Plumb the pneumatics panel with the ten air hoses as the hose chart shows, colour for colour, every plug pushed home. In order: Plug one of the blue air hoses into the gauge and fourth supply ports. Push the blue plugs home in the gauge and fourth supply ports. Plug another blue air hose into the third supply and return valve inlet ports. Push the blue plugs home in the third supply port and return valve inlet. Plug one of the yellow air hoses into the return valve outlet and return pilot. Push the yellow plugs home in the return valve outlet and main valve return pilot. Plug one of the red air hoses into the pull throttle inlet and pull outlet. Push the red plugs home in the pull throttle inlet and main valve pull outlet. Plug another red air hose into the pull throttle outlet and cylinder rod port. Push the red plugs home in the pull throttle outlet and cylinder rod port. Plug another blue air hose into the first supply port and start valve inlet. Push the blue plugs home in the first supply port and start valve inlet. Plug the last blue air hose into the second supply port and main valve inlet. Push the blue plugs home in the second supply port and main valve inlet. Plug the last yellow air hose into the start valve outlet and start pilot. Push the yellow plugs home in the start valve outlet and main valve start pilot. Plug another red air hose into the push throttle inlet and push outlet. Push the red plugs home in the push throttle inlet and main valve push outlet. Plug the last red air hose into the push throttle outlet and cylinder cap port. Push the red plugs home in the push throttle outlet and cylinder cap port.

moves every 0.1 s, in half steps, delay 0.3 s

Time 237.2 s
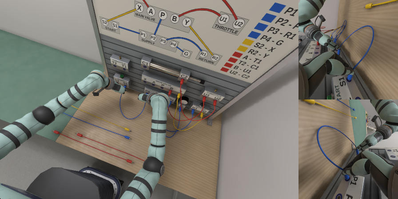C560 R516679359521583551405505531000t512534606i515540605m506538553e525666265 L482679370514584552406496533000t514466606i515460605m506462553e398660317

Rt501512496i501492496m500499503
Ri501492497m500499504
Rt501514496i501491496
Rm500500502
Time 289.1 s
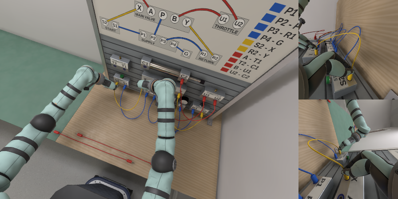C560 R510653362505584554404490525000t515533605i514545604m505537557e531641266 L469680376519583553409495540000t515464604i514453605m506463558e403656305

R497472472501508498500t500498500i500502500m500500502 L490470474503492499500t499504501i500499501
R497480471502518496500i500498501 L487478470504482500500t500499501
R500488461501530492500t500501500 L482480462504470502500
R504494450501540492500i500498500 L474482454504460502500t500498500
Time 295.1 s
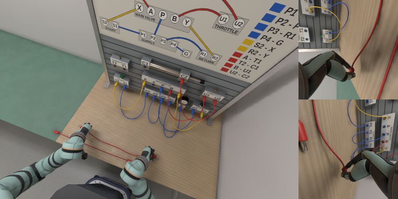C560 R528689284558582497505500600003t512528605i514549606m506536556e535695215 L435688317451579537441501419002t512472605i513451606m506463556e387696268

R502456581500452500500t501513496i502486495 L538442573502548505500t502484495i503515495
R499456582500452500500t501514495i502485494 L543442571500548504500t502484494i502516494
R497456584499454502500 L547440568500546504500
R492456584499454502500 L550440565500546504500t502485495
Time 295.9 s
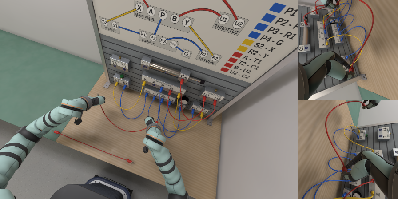C560 R527669325545582535435503576003t513528604i513548606m506537553e552670238 L458661351483575564402493483002t513471605i513450606m506462553e385666300

R480448583500456500500 L565438546492542499500
R483452580501458498500 L561444546488540497500
R490464563501466498500 L547460538491532496500
R497478542502476501500 L530476526493522497500
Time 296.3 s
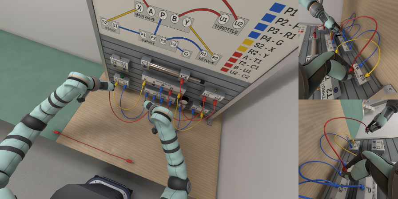C560 R522659344532582547414505551003t513528604i513548606m506537553e547655253 L473648362503578562401491515002t513471605i513450606m506462553e398650308

R498488519502488501500 L514488513496512498500
hold
Rt502512496i502488496 Lt501487496i502514495m500500499
Rt501508498i501492498 Lt501491497i502510497
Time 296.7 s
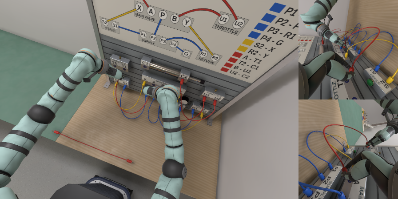C560 R521654355522582552406505533003t513528604i513548606m506537553e541645261 L481643369515582555406495533002t513471605i513450606m506462553e409639309

Rt501507498i501494498 Lt500492498i501509498m500500501
Rm500500501
hold
Lt501491497
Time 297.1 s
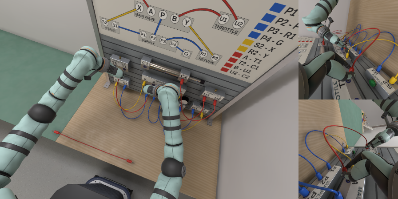C560 R521654355523582552406505534003t513528604i513549606m506537553e541646261 L481643369515582555406495533003t513471605i513450607m506462553e409639309

hold
hold
L498496495
R498496495
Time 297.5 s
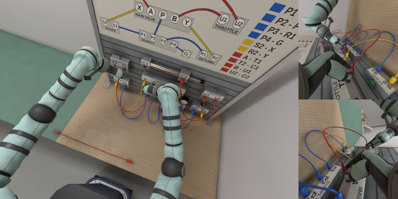C560 R521654355523582552406505534003t513528604i513549606m506537554e541646261 L481643369515582555406495533003t512471605i513450607m506462554e409639309

hold
hold
hold
R501494503500498500500t501509498i502490497 L501494503498506499500t501489497i502512496
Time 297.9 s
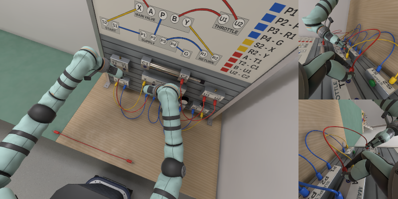C560 R521654355523582552406505534003t513528604i513549606m506537554e541646261 L481643369515582555406495533002t512471605i513450607m506462554e409639309

R503492508t501510497 L503492508498512499500
R503494508500498500500i502489496m500500499 L503494508m500500499
R503494508 L501496507500504500500t501487496i502513496
R501496507 L502496505t501488496i502512496
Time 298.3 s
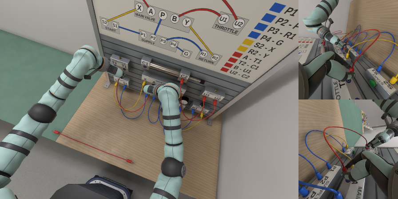C560 R521653356522582552406505533003t513528604i514549606m506537554e540644261 L481642370518582554407495537002t512471605i513450607m506462554e410637309

R502496505 L502496505
R502496505 L502496505
R501496503 L501496503
R500496500
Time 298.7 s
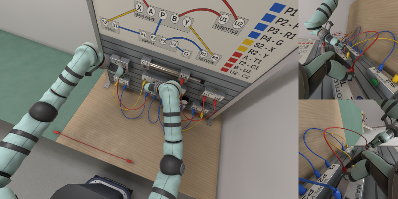C560 R522653358522582553405505532003t513528604i514549606m506537553e539642263 L482642372519583553408495539002t512471605i513450607m506462553e412635309

Lt500487496
Rt501512496 Lt500488496
Rt501514496i502487496 Lt501486495i503514495
Rt501516495i502485495 Lt501484494i503516494
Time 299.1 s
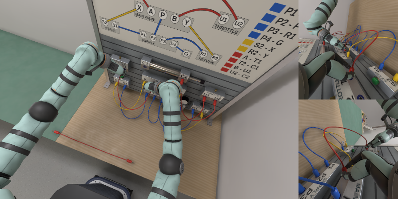C560 R522653359522582553405505532003t513528604i514549606m506537553e538641263 L482642373518583553408495539002t513471605i513450607m506462553e413634309

R501498498t501517494i502483493 Lt501482494i503518493
Rt501518493i502480491 Lt500488496i501512496
Rt501520492i503479490 Lt500489497
R504498502 L501498503
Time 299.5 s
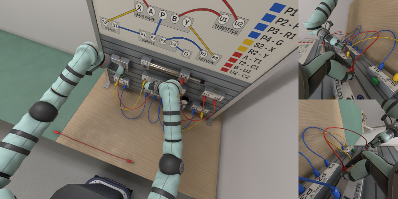C560 R522653359522582553405505532002t514529604i514549606m506537553e538641263 L482642373518582553408495539002t513471605i516450607m506462553e413634309

R506498507t501518493i502481492 L503498508t500487496i501514495
R507498509t501520492i502480491 L502498510t500484494i502516494
R506500511 L503500512t500483493i503518493
R505500509 Lt500481492i503520492
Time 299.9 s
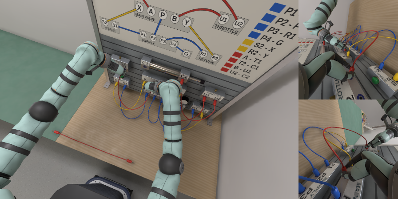C560 R522653359522582553405505532002t514528604i514548606m506537553e537640264 L482642373519582553408496539002t514471605i514450607m506462553e414633309

L502500505t500480491i502522490
Lt500479491i500523489
hold
hold
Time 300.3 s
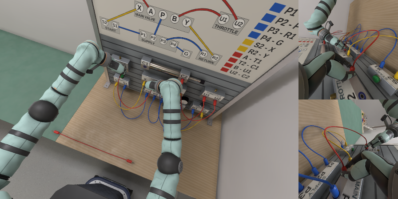C560 R523653360522582553405505532002t514529604i514549606m506537553e536639264 L483641375519582553408496539001t515470604i516450607m506462553e415631309

hold
R503500503t500519492 Lt499481493i503522491
R502500501t500509497i501490497 L499500502t500491497i502511497
R502500496t500499500i500501500 L497500497t500500499i499500500
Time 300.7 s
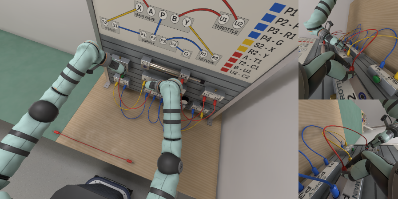C560 R523653360522582553405505532002t514529604i514549606m506537553e536639265 L483642375519582553408495539001t515470604i514450606m506462553e416631309

R498504484 L495502482t500501500i498499500
R492504473t500499500i500501500 L491502470t500501500i499499499
R489498471t500498500i500501500 L489498469t501502500i500499499
R491492476t500498500i500502500 L491496475t501502500i500497500
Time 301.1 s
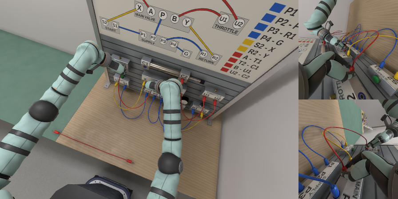C560 R523654359522582553405505532005t514527604i514551606m506537553e538641263 L482643373518583553408495539004t514472604i513448607m506462553e414633309

R494494484t500499500i500503499m500500502 L496496485t500502500i500497500m500500502
Rt499500500i499502499m500500505 L498498495t498500500i499499499m500502503
Ri499500499 Lt498500500m500501506
Rt499503500i499497500m499499507 Lt498498500i500506499m499501508
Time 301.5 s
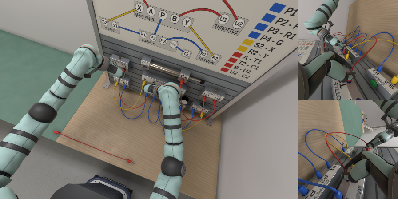C560 R521653355522582553405505532007t514526604i514553606m506537554e540645261 L481642369518582554408495539007t515474604i513446606m506462554e410638309

Rt499505500i500496500 Lt499496500i501505500
R499496497i500495500m500500504
Rt500504500i501495500 Lt500496500i501504500
Rt500504500i501495500 Lt500496500i500505500
